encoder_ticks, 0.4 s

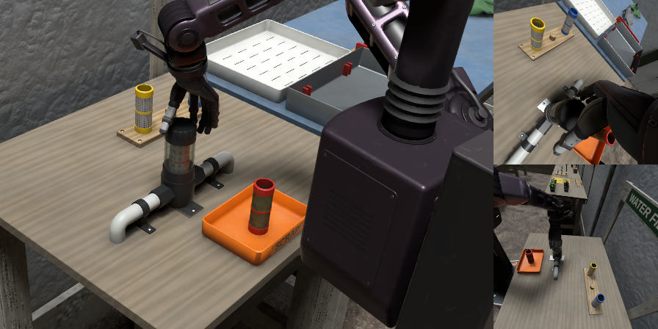R joints 124 11 -129 94 114 -75 143, 486 -25 162, -8 33 -94, 22 -91 -34, 81, tips 12 -11 103, 18 88 105, 4 90 105, -11 90 102, -24 88 86. Torso joints 608. Camera -293 624 765, 57 -61 -55, -67 -73 11
3454,2169,584,3121,3344,1200,3677,81,12,-11,103,18,88,105,4,90,105,-11,90,102,-24,88,86,608

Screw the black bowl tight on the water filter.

3565,2210,577,3180,3354,1217,3625,81,12,-11,104,18,90,104,3,90,105,-11,91,102,-23,88,85,607
